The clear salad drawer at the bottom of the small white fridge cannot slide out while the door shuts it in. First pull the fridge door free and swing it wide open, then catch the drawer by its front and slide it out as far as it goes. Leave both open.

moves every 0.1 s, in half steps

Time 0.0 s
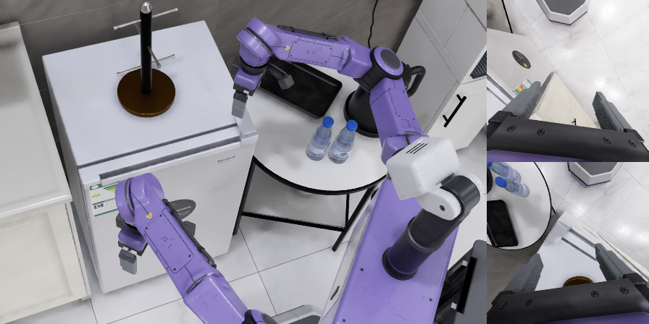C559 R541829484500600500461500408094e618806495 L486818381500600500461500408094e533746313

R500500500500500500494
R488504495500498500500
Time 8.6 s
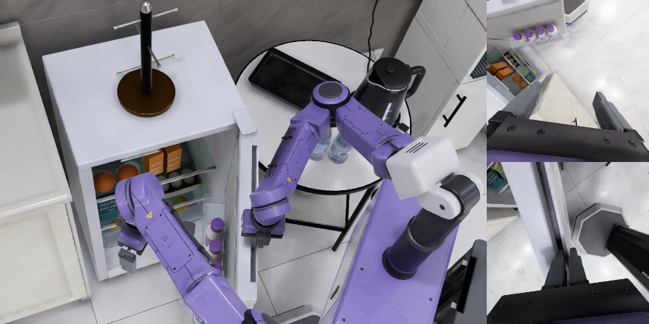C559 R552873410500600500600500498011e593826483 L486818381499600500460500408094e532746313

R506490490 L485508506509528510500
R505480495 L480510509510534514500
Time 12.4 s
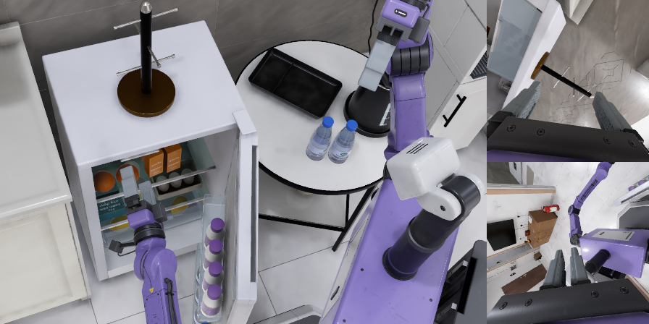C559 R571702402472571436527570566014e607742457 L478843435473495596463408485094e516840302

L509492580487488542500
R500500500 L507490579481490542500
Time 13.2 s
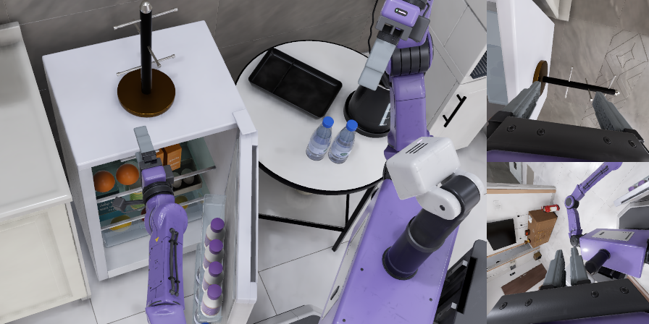C559 R571702402472571436526570566014e607741457 L480839457468502595499400502094e508817324

hold
L502500500500500500500
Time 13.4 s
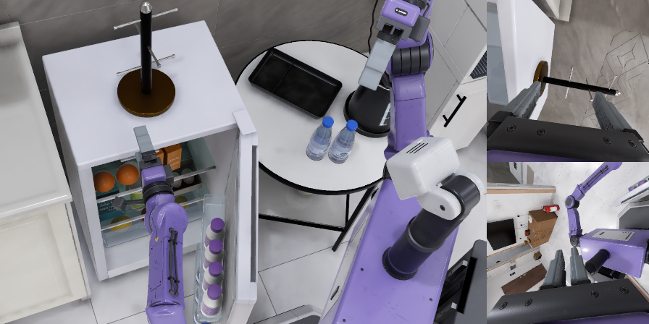C559 R571702402472571436526570566014e607741457 L479839457467503594499400503094e508818324

hold
hold
hold
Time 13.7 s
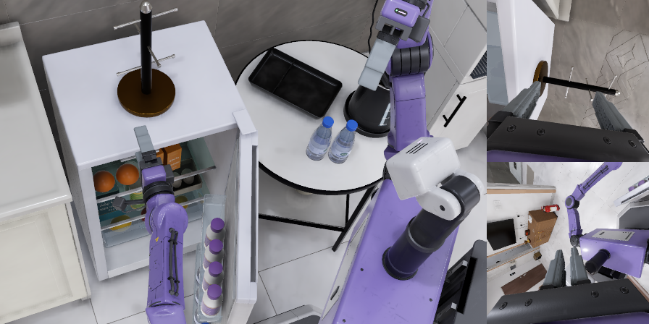C559 R571702402472571436526570566014e608741456 L480839457467503594499400503094e508818324

R500502500 L500502500
R500508500e498510500 L500508500e500508500
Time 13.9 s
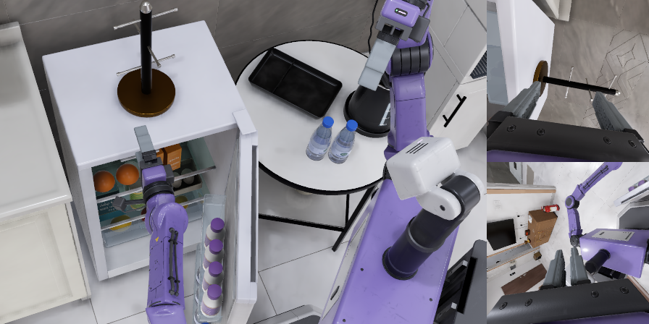C559 R571702402472571436526570566014e607741457 L480839457467503594499400503094e508818324

R500516500e498518500 L500518500e500516500
R500526500e500528498 L500526500e500526500
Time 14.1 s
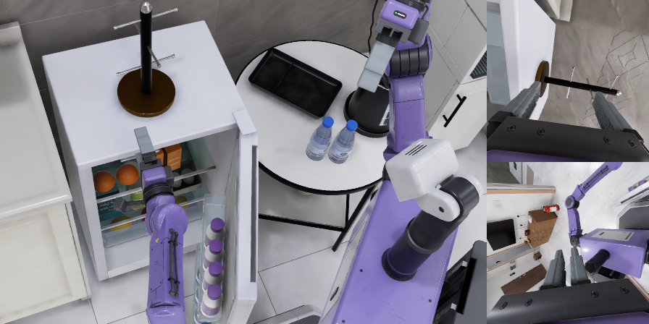C559 R571703402472571436526570566014e607743457 L480841457467503594499400503094e508819324

R500534500e500534498 L500532500e500532500
R500542498e502542500 L500540500e500540498
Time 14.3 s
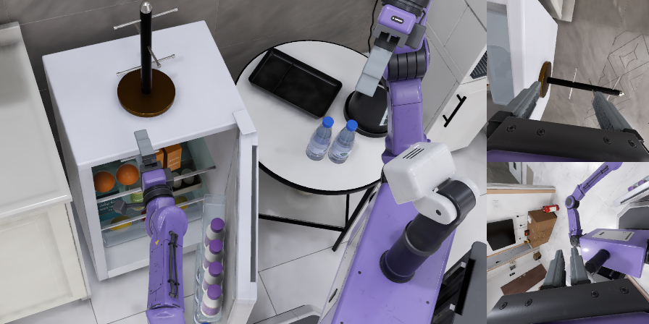C559 R571706402472571436526570566014e607746457 L480843457467503594499400503094e508822324

R500548498e500548502 L500548498e500548500
R500554500e498554509 L500554498e502554500
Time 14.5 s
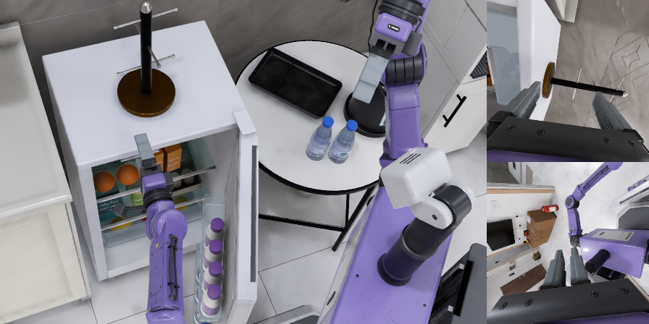C559 R571710402472571436526570566014e607750457 L480847457467503594499400503094e508826324

R500558500e495558514 L500558500e502558500
R500558500e496556511 L500556500e502556501
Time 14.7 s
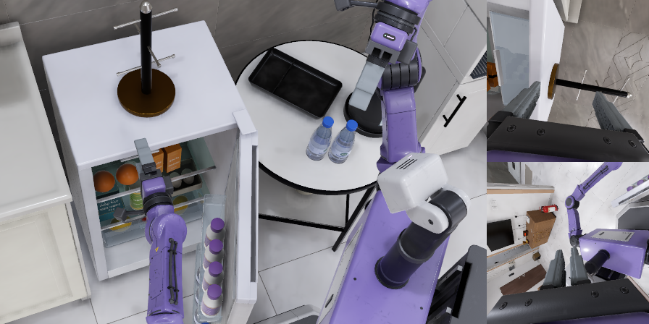C559 R571715402472571436526570566014e607755458 L479852457467503594499400503094e508831324

R500552500e499552504 L500554502e500552502
R500548500e500550500 L500548500e500548500
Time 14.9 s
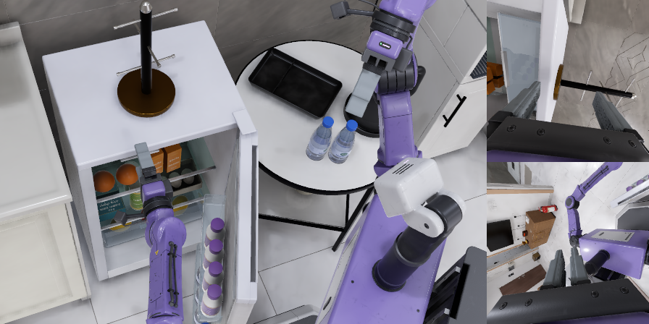C559 R571721402472571436526570566014e607759459 L479858457467503594499400503094e508836324

R502546500e500548500 L500548500e500548500
R502546500e501546498 L500546498e500546500
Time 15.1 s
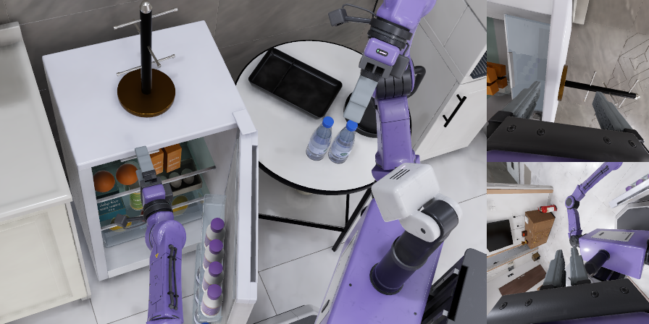C559 R571725402472571436526570566014e607764459 L480862457467503594499400503094e508840324

R500548500e502548500 L500548500e500548500
R500550500e500550500 L500550500e500548500
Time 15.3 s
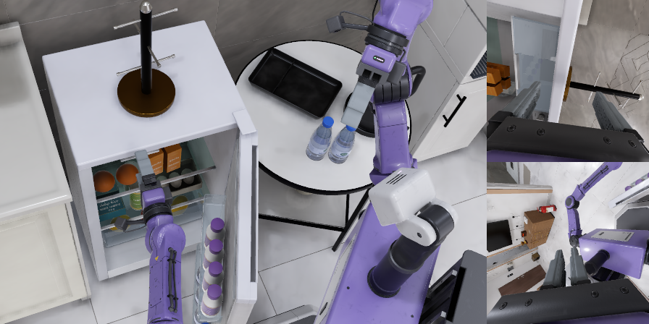C559 R571729402472571436526570566014e607768459 L479866457467503594499400503094e508844324

R500550498e500550500 L500548500e500550500
R500548500e500550498 L500548500e500548500
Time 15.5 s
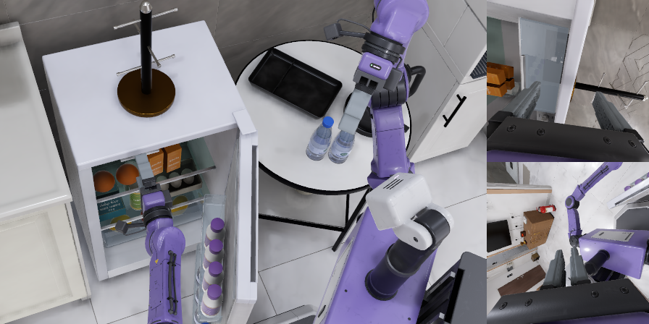C559 R571733402472571436526570566014e607772459 L479870457467503594499400503094e508848324

R500550500e500550500 L500548500e500550500
R500550500e500550500 L500550500e500550500
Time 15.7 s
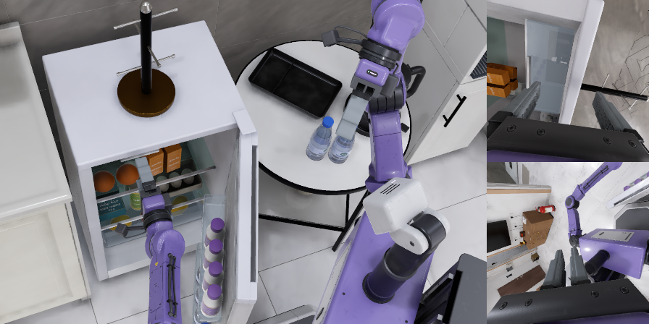C559 R571738402472571436526570566014e607777459 L479875457467503594499400503094e508853324

R500548500e500550500 L500550500e500550500
R500548500e500548500 L500548500e500548500
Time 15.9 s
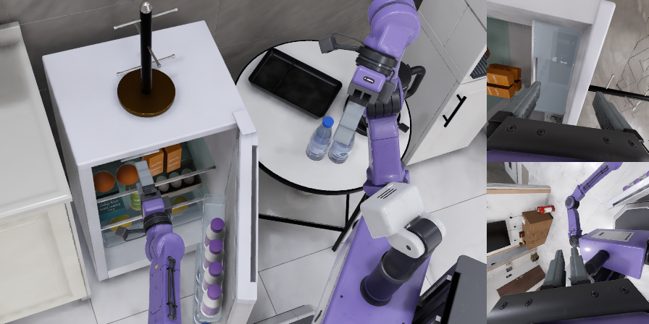C559 R571742402472571436526570566014e607781459 L479879457467503594499400503094e508857324

R501548498e500548500 L500548500e500548500
R500548498e500550500 L500548500e500548500
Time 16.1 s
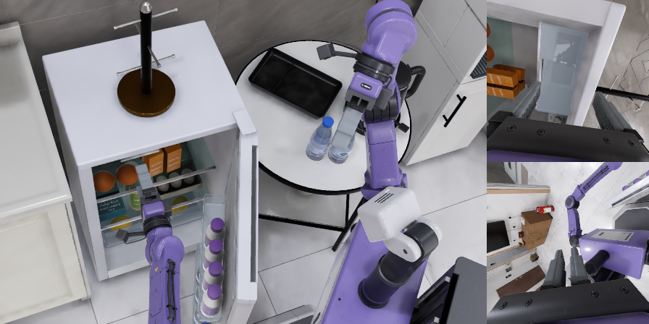C559 R571747402472571436526570566014e607785459 L479884457467503594499400503094e508862324

R500548500e500550500 L500548500e500548500
R500548500e500550500 L500548500e500548500
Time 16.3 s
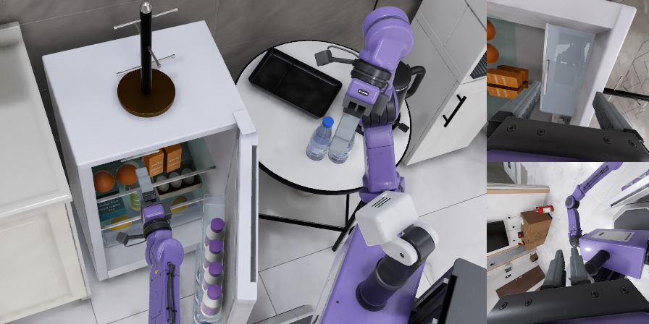C559 R571751402472571436526570566014e607789459 L479888457467503594499400503094e509866324

R500548500e500550500 L500548500e500548500
R500548500e500550500 L500548500e500548500
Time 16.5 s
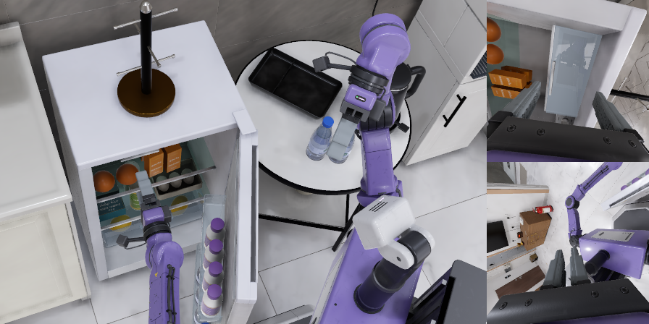C559 R571755402472571436526570566014e606794459 L479892457467503594499400503094e509870324

R500548500e500550500 L500548500e500548498
R500548500e502550500 L500548500e500548498
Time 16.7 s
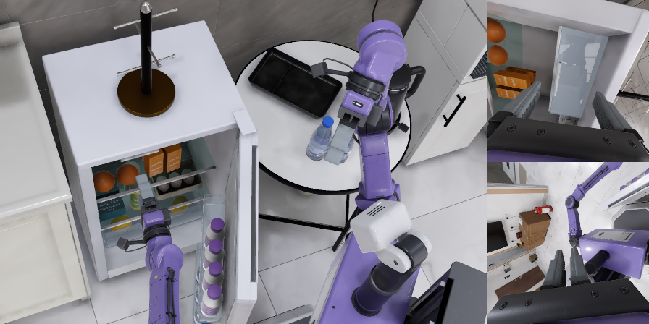C559 R571759402472571436526570566014e606798459 L479896457467503594499400503094e508874324

R500548500e502548500 L500548500e500548498
R500548500e502548500 L500548500e500548498
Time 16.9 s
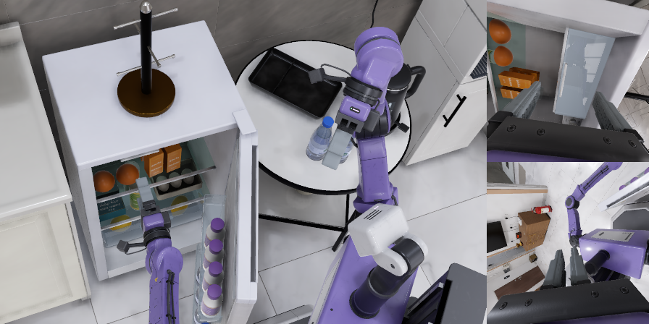C559 R571764402472571436526570566014e607802459 L479901457467503594499400503094e508879324

R502546500e501548498 L500546500e500548498
R502550500e500550500 L500550500e500550498
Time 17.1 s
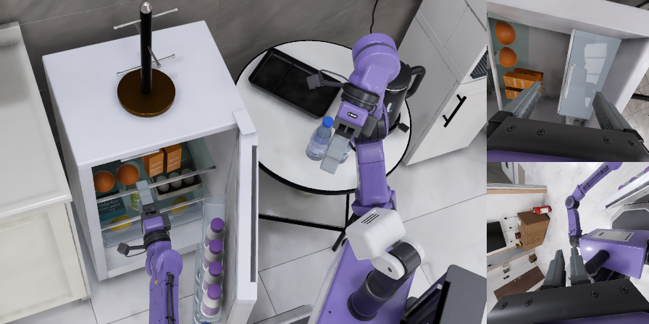C559 R571768402472571436526570566014e607807459 L479905457467503594499400503094e508883324

R500552500e499552502 L502552500e500550498
R500550500e500550500 L500550498e500548498
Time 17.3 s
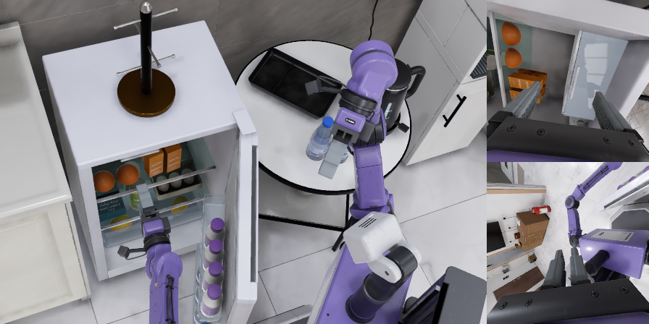C559 R571773402472571436526570566014e607811459 L480910457467503594499400503094e508887324

R500548500e500550500 L500548500e500548498
R500548498e500548500 L500548500e500548500
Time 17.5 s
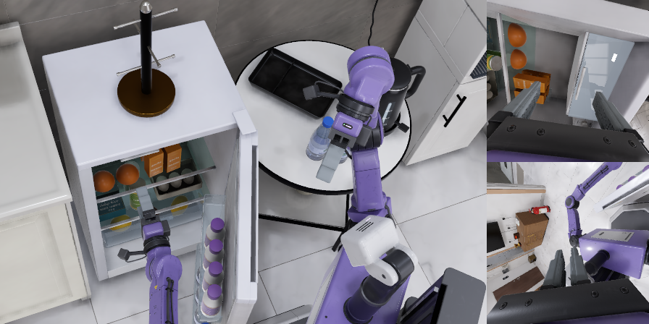C559 R571777402472571436526570566014e607815459 L479914457467503594499400503094e508892324

R500548498e500550502 L502548500e500548500
R500548500e500548500 L500548500e500548500
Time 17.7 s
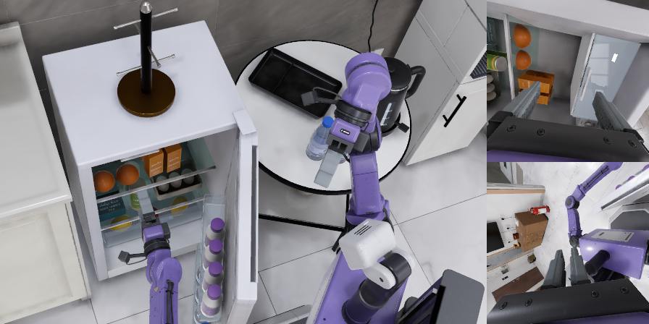C559 R571780402472571436526570566014e607820459 L480917457467503594499400503094e508896324

R500548500e500550500 L500548500e500548500
R502548500e500550500 L500548500e500548500
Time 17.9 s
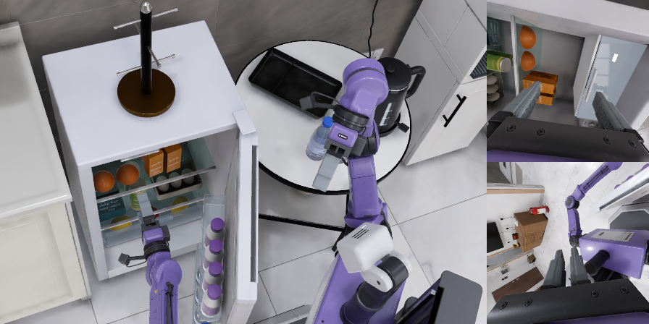C559 R571786402472571436526570566014e607824459 L479922457467503594499400503094e508900324

R500546500e501548498 L500546500e500548500
R500546500e501548498 L500546500e500548500
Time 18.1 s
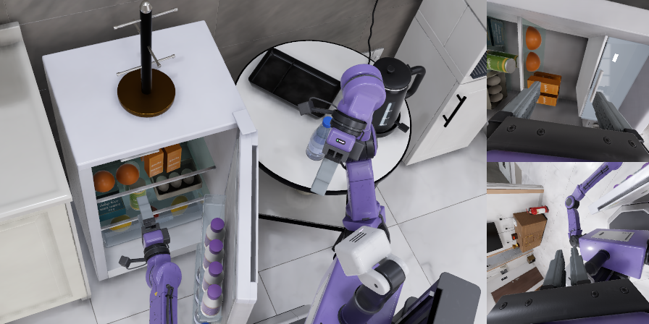C559 R571790402472571436526570566014e607828459 L479927457467503594499400503094e508904324

R500546500e501548498 L500546500e500548500
R500548500e500548500 L500548500e500548500
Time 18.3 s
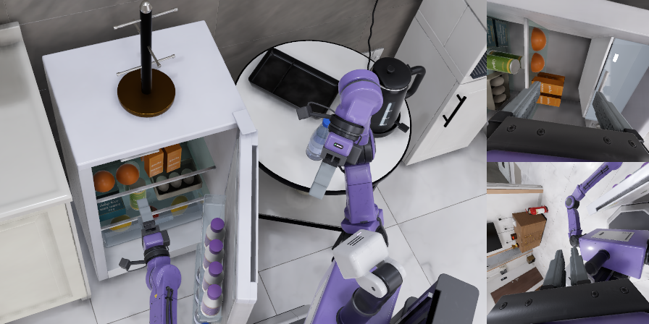C559 R571793402472571436526570566014e607832458 L479930457467503594499400503094e508909324

R500544500e501546496 L500544500e500544498
R500538500e504542489 L500538500e498540499
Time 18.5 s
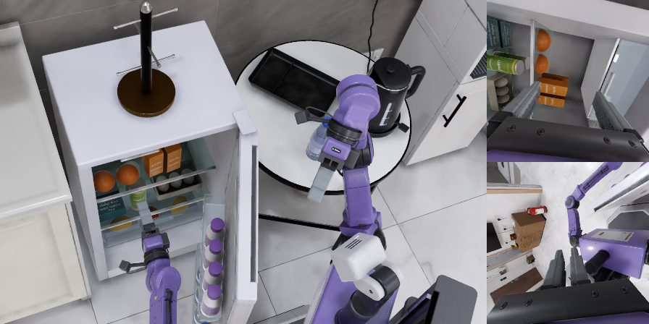C559 R571798402472571436526570566014e607836458 L479935457467503594499400503094e508913324

R500530498e505534486 L500530500e498532499
R501522498e504524491 L500522498e498524499
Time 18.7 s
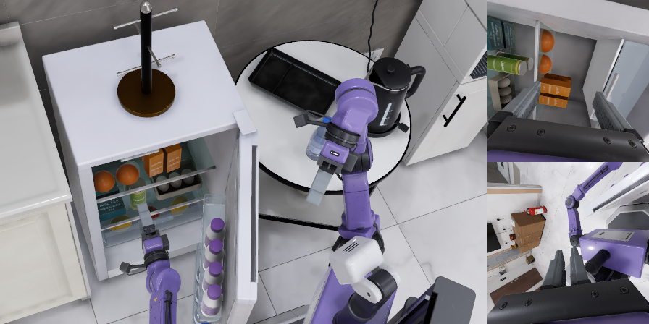C559 R571800402472571436526570566014e607840457 L479937457467503594499400503094e508916324

R500514500e501516498 L500512500e500514498
L500506500e500506500
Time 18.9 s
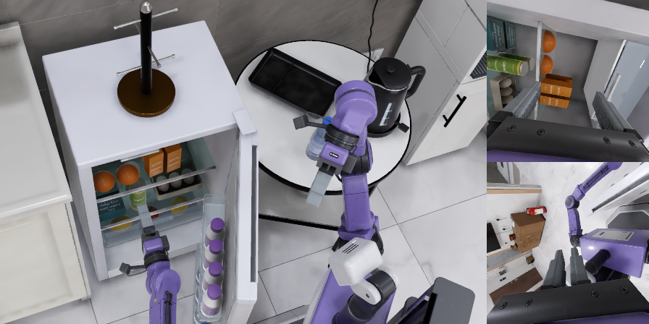C559 R571801402472571436526570566014e607841456 L479938457467503594499400503094e508917324

Le500502500
hold
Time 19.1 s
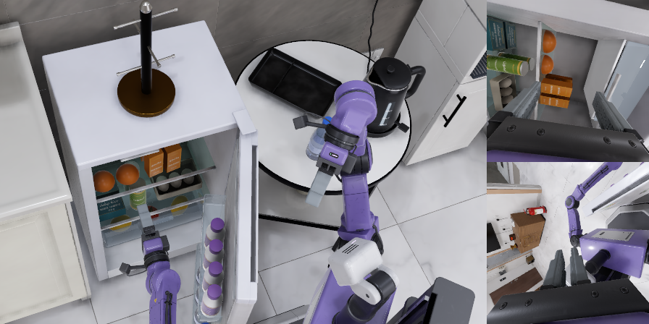C559 R571801402472571436526570566014e607841456 L479938457467503594499400503094e508918324

hold
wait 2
R502504500 L500504500
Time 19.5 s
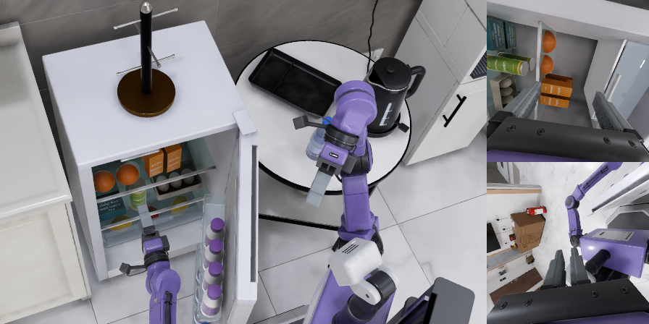C559 R571801402472571436526570566014e607841456 L479938457467503594499400503094e508918324

R502512500e499512504 L500512500e500510500
R500522500e499522502 L500522500e500522500
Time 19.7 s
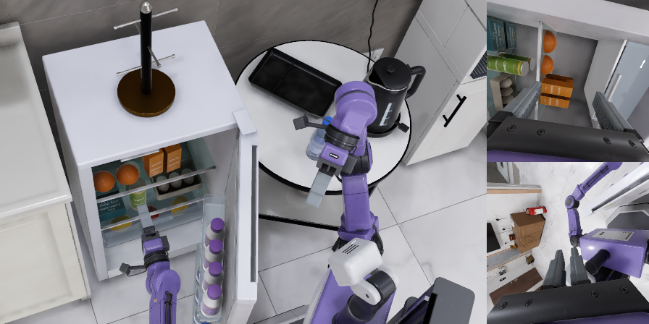C559 R571802402472571436526570566014e607842457 L479939457467503594499400503094e508918324

R498532500e500534500 L500532500e500532500
R498542500e500542502 L500542500e500542500
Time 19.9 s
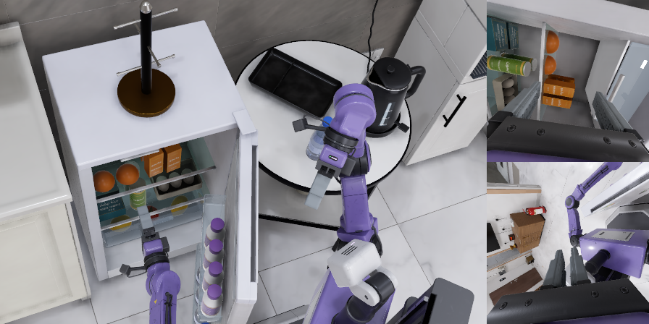C559 R571805402472571436526570566014e607845457 L479942457467503594499400503094e508921324

R500552500e498552507 L500552500e500550500
R500562500e495560514 L500562500e502560500
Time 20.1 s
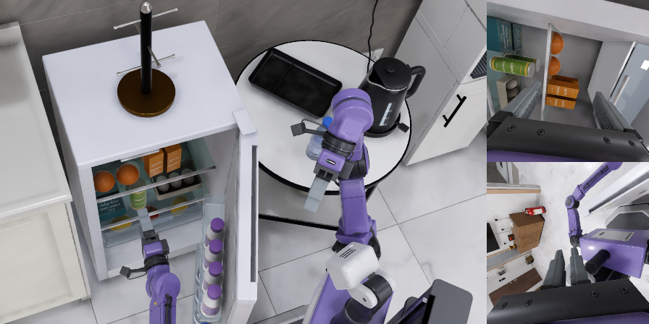C559 R571808402472571436526570566014e607849457 L479945457467503594499400503094e508925324

R500560500e496560511 L500560500e502560500
R500554500e499554506 L500554500e502556500
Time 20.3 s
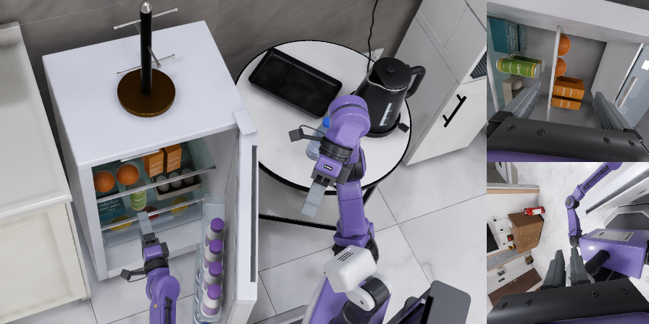C559 R571815402472571436526570566014e607854459 L479952457467503594499400503094e508930324

R502550500e500550502 L500550500e500550500
R502550500e500550502 L500550500e500550500
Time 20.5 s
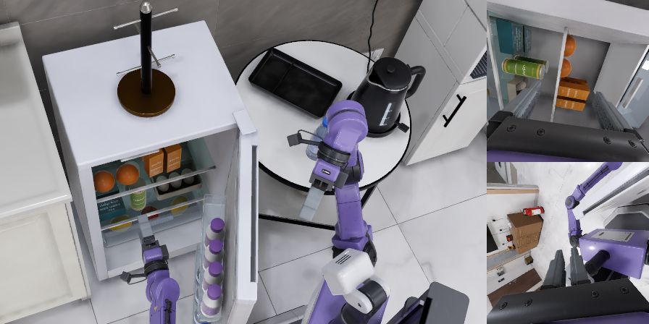C559 R571819402472571436526570566014e607859459 L479956457467503594499400503094e508935324

R500548500e500550500 L500548500e500548500
R500546500e501548498 L500546500e500546500
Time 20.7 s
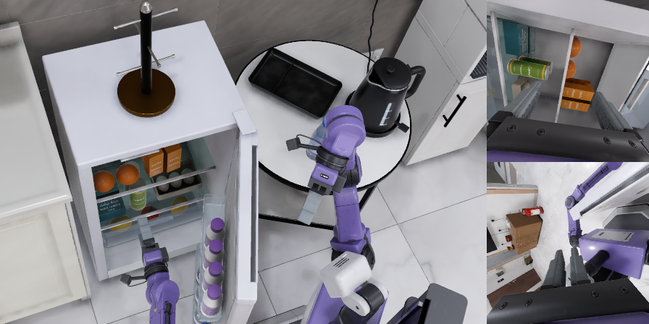C559 R571824402472571436526570566014e607863459 L479961457467503594499400503094e509939324

R500548498e500550500 L502548500e500548500
R500550500e500550500 L500550500e500548500
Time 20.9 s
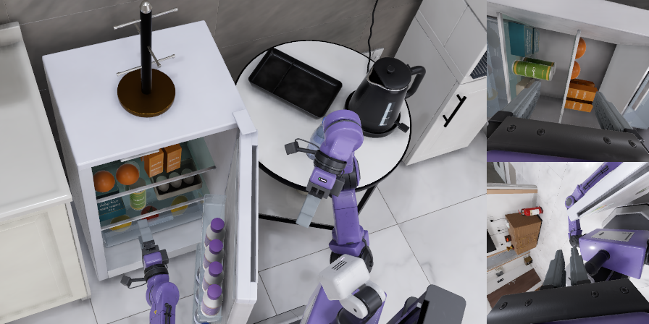C559 R571828402472571436526570566014e607867459 L479965457467503594499400503094e508943324

R500548500e500550498 L500550500e500550500
R500546500e501548498 L500546500e500548498
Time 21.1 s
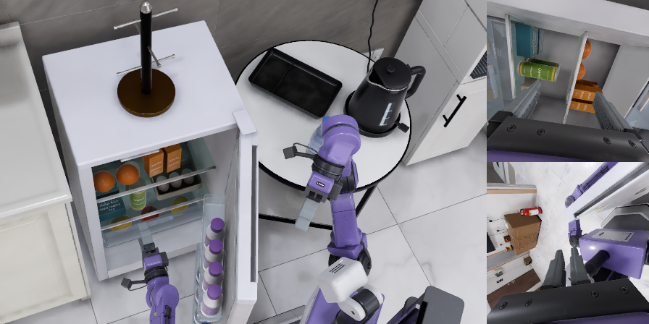C559 R571831402472571436526570566014e607872459 L479968457467503594499400503094e508948324

R501546498e501548498 L500546500e500548498
R500550500e500550502 L500550500e500550500
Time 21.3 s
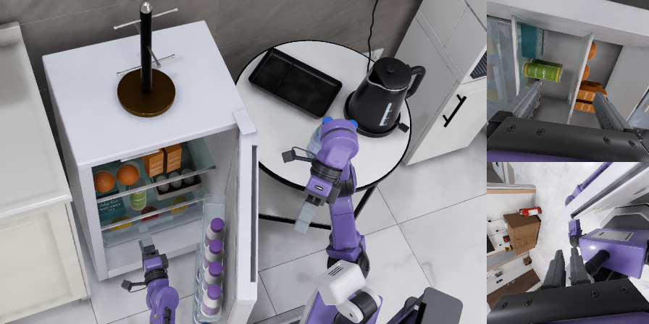C559 R571835402472571436526570566014e607876458 L479972457467503594499400503094e508952324

R500550500e500550502 L500550500e500550500
R500548500e500550500 L500548500e500548500
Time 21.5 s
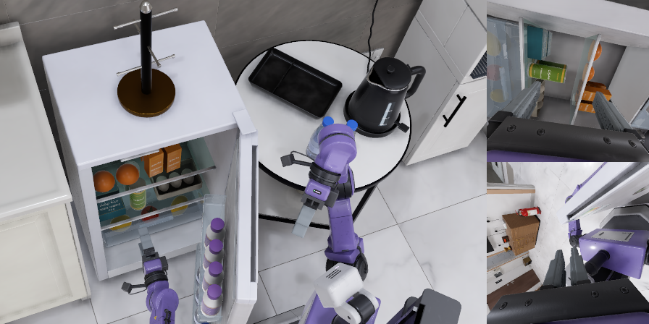C559 R571841402472571436526570566014e607880459 L479978457467503594499400503094e509957324

R500548500e500550500 L500548500e500548500
R500548500e500550498 L500548500e500548498
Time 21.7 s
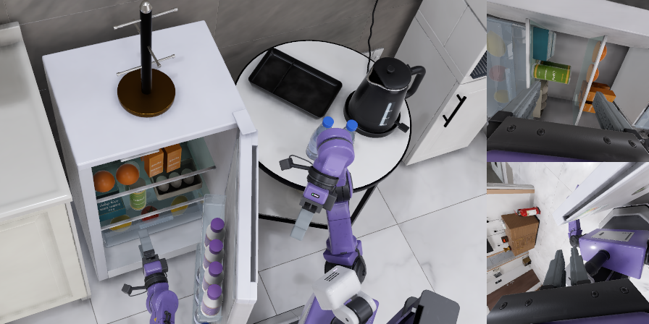C559 R571844402472571436526570566014e607884459 L479981457467503594499400503094e508961324

R500550500e500550500 L500550500e500548500
R500548500e500550500 L500548500e500548498
